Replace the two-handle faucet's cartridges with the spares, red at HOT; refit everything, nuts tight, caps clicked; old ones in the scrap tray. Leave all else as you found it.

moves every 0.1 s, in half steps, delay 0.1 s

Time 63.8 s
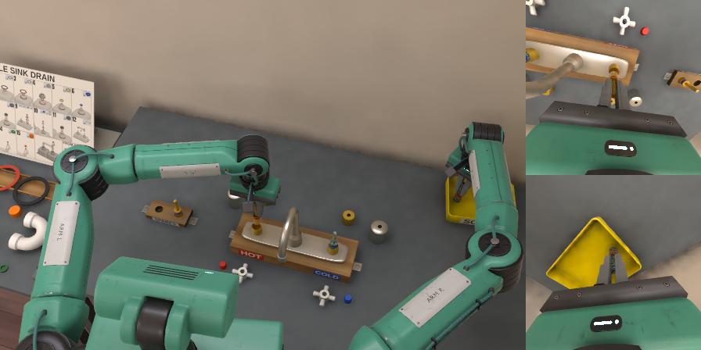C552 R625804466500600499428501570008e602735376 L488780439500600500405500531008e395728431

R495504497
hold
hold
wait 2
L496498501
hold
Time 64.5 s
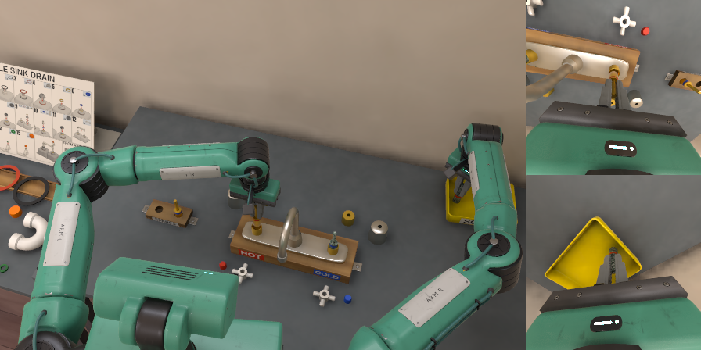C552 R624804467500600499428501570008e602735377 L488782438500600500405500532008e395728431

L496498499
hold
hold
L497504495
L496512493
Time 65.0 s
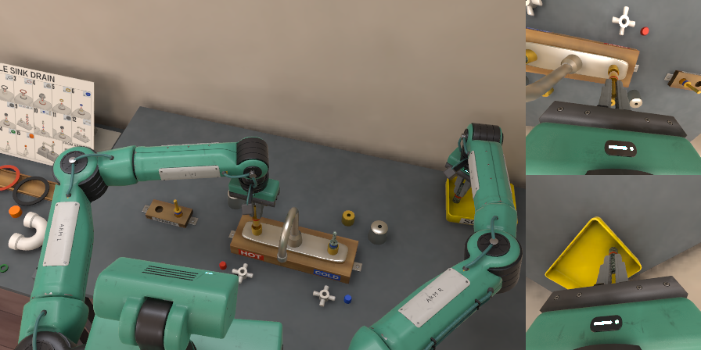C552 R624804467500600499428501570008e602735377 L488782438500600500405500532008e394728431

L496518493
L497520496
L498524498
L498532498
L498546498
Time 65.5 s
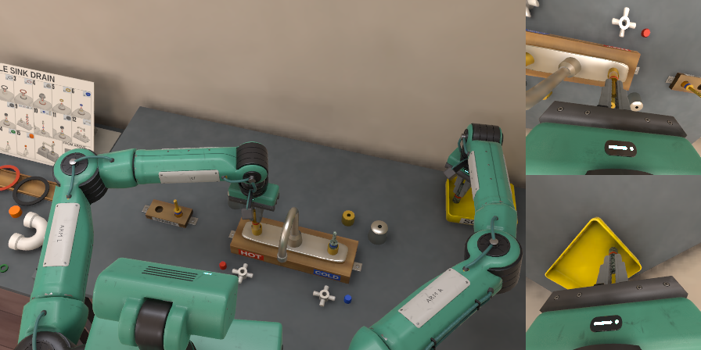C552 R624804466500600500428500570008e602735377 L488785437501600500405501532008e394730431

L496556499
L496558499
L496564499
hold
R499502504 L499502504500500500500
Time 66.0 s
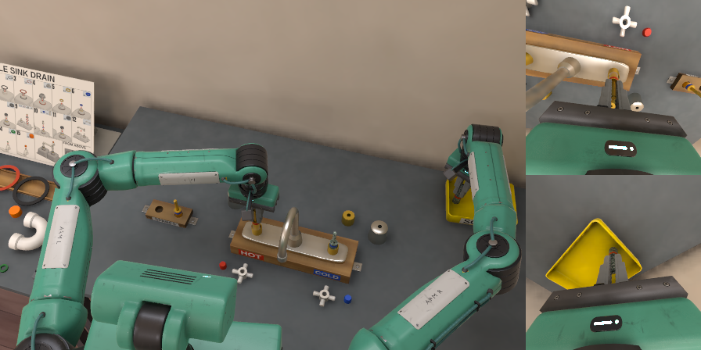C552 R624804466500600500428500570008e602736377 L488786438501600500405501532008e394731431

hold
hold
hold
R498502492
hold
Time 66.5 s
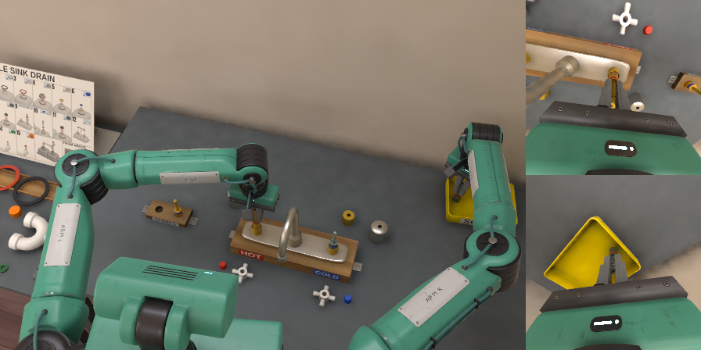C552 R624804467500600500428500570008e602736377 L488786439501600501405501532008e394731431

L499500496498500500500
L498512498498500502500
R497502496 L498522498498500502500
L497526496
L497522496
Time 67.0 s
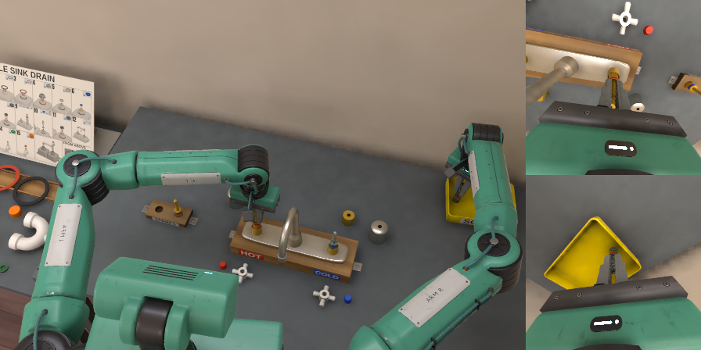C552 R624804467500600500428500570008e602735377 L488788439500600500405500532008e395732431

hold
hold
hold
L497516496
L497526496
L497530496
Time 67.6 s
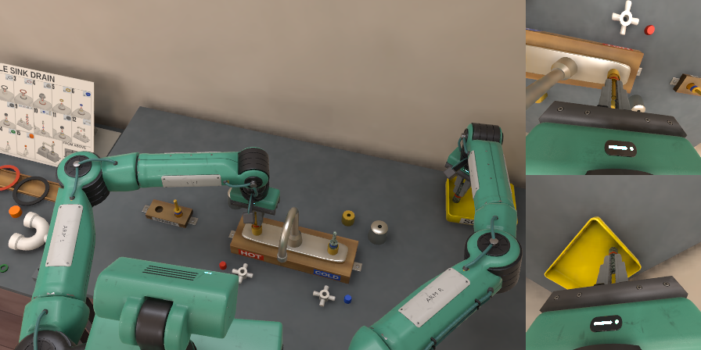C552 R624804467500600500428500570008e602735377 L488791439500600500405500532008e395733432

L497536496
L497538496
hold
hold
L497544496
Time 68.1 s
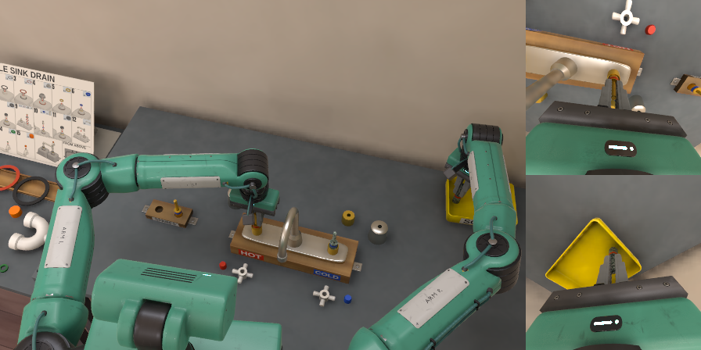C552 R624804466500600499428501570008e602736377 L488791439501600501405500532008e394734432

L497548496
L497550496
hold
hold
L497524496
R500502500500500500518 L497502496496500503518
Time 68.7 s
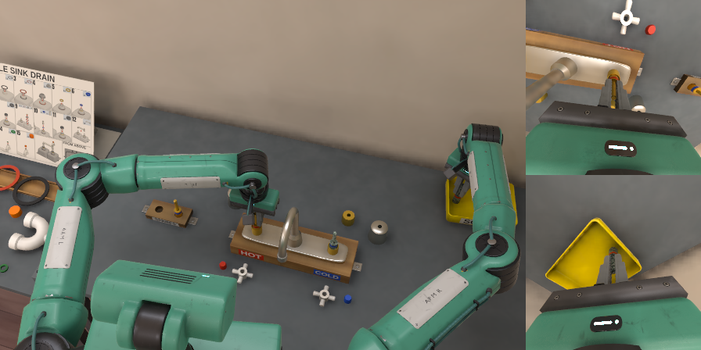C552 R624804466500600500428500570008e602736377 L488791439501600501405501532008e395734432

R500502500 L497496496
hold
hold
R495488495 L495494495
R495474497 L497484496
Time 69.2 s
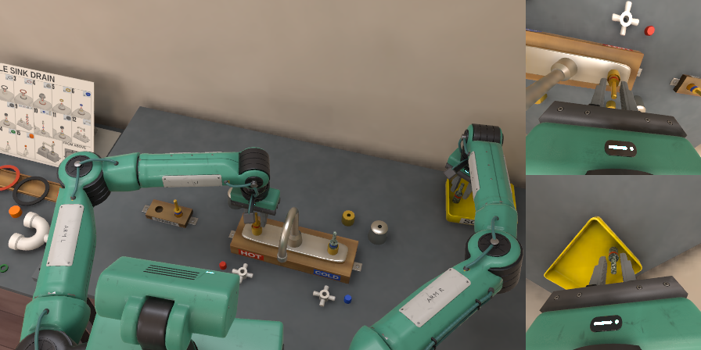C552 R625804466500600499428500570026e603736376 L488790438500600500405500532026e395733432

R498456498 L498472498
R495434497500498500500 L498456498
R488420492500494500500 L498446498
R466418482500490500500 L498450498
R443426471500488500503 L494460499500498500500
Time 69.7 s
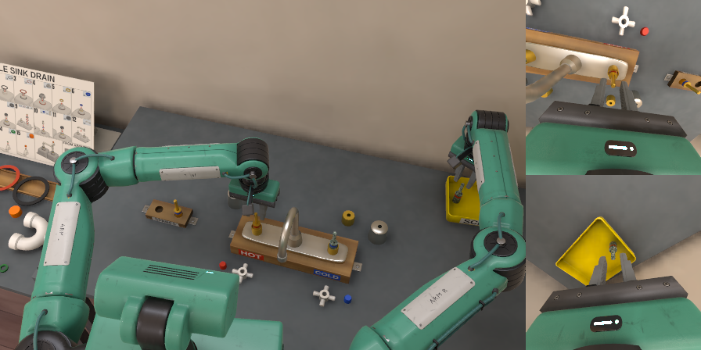C552 R623790466500600500427500568026e603731375 L488781438500600500405500532026e394729431

R425440460500488500500 L482470504500492500500
R411452455500488500500e520476459 L467476509500488500500
R403464452500488500500 L448480517500486500500
R398470451500488500500 L433484522500486500503
R398476449498488500500 L426490525500484500500
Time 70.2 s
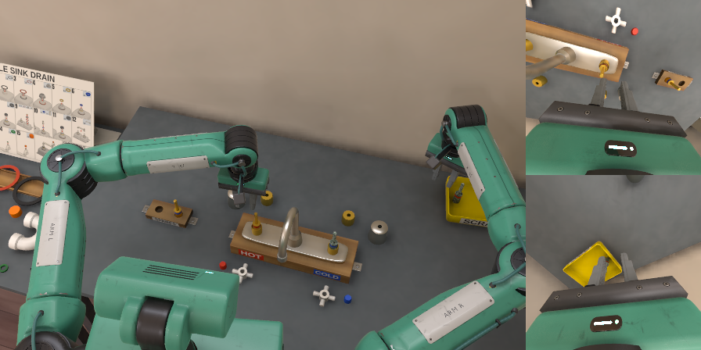C552 R602777456501600500420501559029e609724363 L480774441500600500403500523026e389725430

R398480449498488502503 L424494526500484500500
R398486449498488502500 L422498526500486500500
R398488449500488502500e502492491 L422504526500486500503
R396490448500488500500e499488496 L422508526500486500500
R396494448498488500500 L422510526500486500500
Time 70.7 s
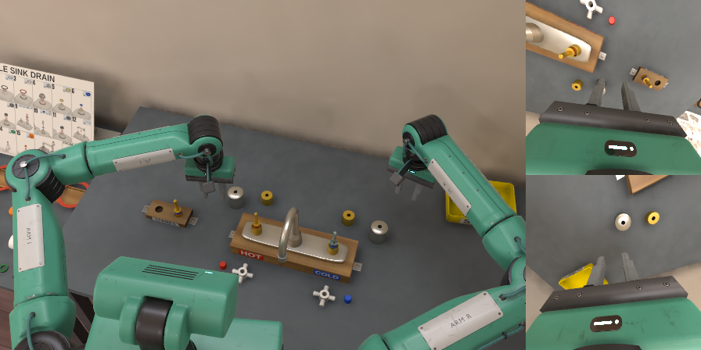C552 R577773443501600500414500550032e612723356 L460774448500600499400500510032e371726428

R396498450498488500500 L422514526500486500500e439506480
R396500450498488502500 L424518526500486500500
R396502450500488502500 L427526523500484500500
R398506449500488502500 L433534520500484500500
R405512452498486500500e482486532 L446542517500486500500
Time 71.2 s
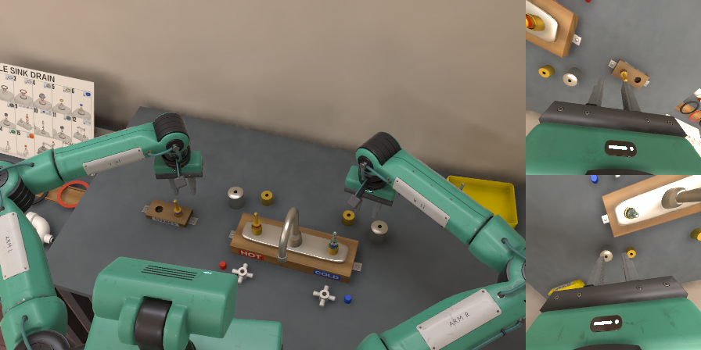C552 R551773430501600501409500541032e611721358 L441779455500600499400500497032e355728422

R416516458498486500500 L462544512500488502500
R443520473498490500500 L479538506500490502500
R470522484500492502500 L492528500502494500500
R488514492500496502500 L498514498502496500500
L500504498
